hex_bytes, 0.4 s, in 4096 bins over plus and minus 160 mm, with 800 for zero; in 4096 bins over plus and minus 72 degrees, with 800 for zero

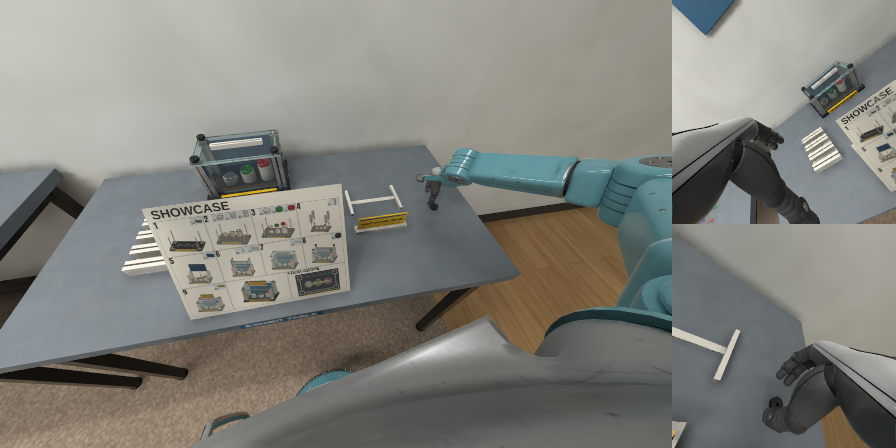R 314 529 535, 0 100 -1, 26 0 96, 44, tips 15 18 124, 24 76 126, 7 76 125. L -479 177 142, 0 100 0, 34 0 -94, 96, tips 15 12 123, 21 -106 124, 4 -106 125. Base. Head -20 52. Camera 1390, 0 79 62, 100 0 0

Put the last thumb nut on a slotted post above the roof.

6828E99148007FA7828B4800800800800800800800800800800800800800800800000800800800800800800800800800800800800800800
